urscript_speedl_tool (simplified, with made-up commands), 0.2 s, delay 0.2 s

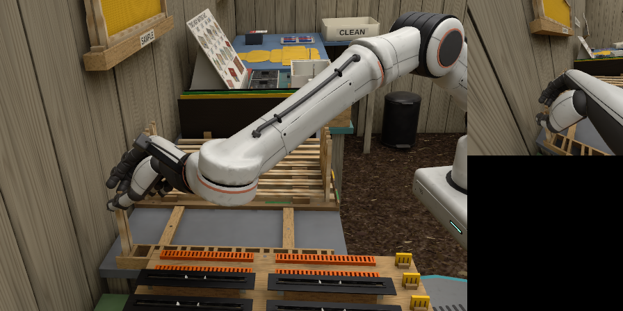R -236 386 691, -76 64 13, -4 -25 97, 28, tips 21 42 176, 34 90 178, 9 91 178, -14 57 94, -30 56 84. Base. Camera 537, -2 42 91, 100 5 0

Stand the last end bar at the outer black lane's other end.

speedl(in_tool([0.000, 0.000, 0.000, 0.00, 0.00, 0.00]), a=5)
rq_move(230)
set_thumb([0.001, 0.029, -0.008])
set_index([-0.005, -0.009, -0.005])
set_middle([-0.004, -0.009, -0.006])
set_ring([0.000, 0.000, -0.014])
set_little([0.000, -0.001, -0.008])
set_base([0.000, 0.000, 0.00])
